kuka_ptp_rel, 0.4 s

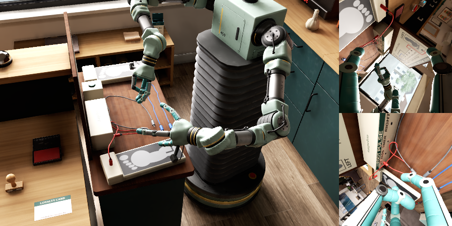R joints 100 18 -110 104 75 -64 -42, 581 24 145, 53 29 -80, -83 39 -40, 33, tips 0 28 103, 19 11 146, -20 11 147. L joints 50 48 -26 73 -86 80 -20, 630 285 231, 44 -85 -28, 86 30 42, 142, tips 0 82 147, 71 -41 147, -71 -41 147. Torso joints 409. Base. Camera 1048 1059 1122, -38 -62 -68, -87 50 3

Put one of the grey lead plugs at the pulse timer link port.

R: PTP_REL {A1 -2.10, A2 0.60, A3 2.04, A4 -2.58, A5 8.86, A6 2.05, A7 13.47}
R: GRIP(33.4)
